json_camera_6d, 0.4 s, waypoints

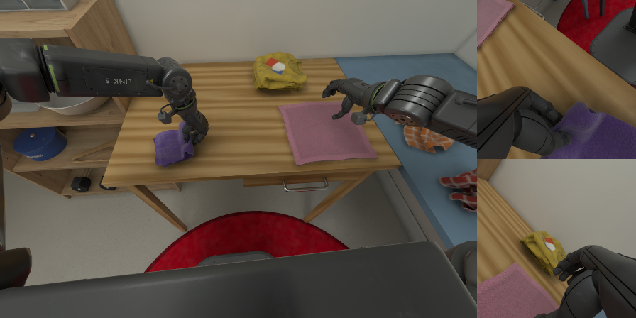R 258 -150 514, -11 23 97, -27 -94 19, 55, tips 13 5 104, 17 73 105, 4 73 105, -10 73 102, -23 74 92. L -149 -58 567, -50 48 72, -86 -25 -44, 2, tips 16 -31 105, 19 -47 105, 3 -45 105, -10 -41 101, -23 -42 92. Base. Head -6 57. Camera 1264, 0 -54 -84
{"right": {"position": [0.258, -0.150, 0.514], "rotation": [-0.957, 0.243, -0.161, -0.271, -0.943, 0.190], "gripper": 0.055, "thumb": [0.013, 0.005, 0.104], "index": [0.017, 0.073, 0.105], "middle": [0.004, 0.073, 0.105], "ring": [-0.010, 0.073, 0.102], "little": [-0.023, 0.074, 0.092]}, "left": {"position": [-0.149, -0.058, 0.567], "rotation": [0.026, 0.843, -0.538, -0.863, -0.252, -0.437], "gripper": 0.002, "thumb": [0.016, -0.031, 0.105], "index": [0.019, -0.047, 0.105], "middle": [0.003, -0.045, 0.105], "ring": [-0.010, -0.041, 0.101], "little": [-0.023, -0.042, 0.092]}, "base": [0.000, 0.000, 0.000], "head": [-0.100, 1.000]}

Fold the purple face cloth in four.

{"right": {"position": [0.257, -0.150, 0.514], "rotation": [-0.957, 0.243, -0.162, -0.271, -0.944, 0.190], "gripper": 0.055, "thumb": [0.013, 0.005, 0.104], "index": [0.017, 0.073, 0.105], "middle": [0.004, 0.073, 0.105], "ring": [-0.010, 0.073, 0.102], "little": [-0.023, 0.075, 0.092]}, "left": {"position": [-0.116, -0.061, 0.572], "rotation": [-0.006, 0.842, -0.540, -0.859, -0.281, -0.428], "gripper": 0.000, "thumb": [0.015, -0.055, 0.094], "index": [0.017, -0.034, 0.100], "middle": [0.004, -0.039, 0.102], "ring": [-0.010, -0.041, 0.100], "little": [-0.023, -0.042, 0.092]}, "base": [0.000, 0.000, 0.000], "head": [-0.100, 0.998]}
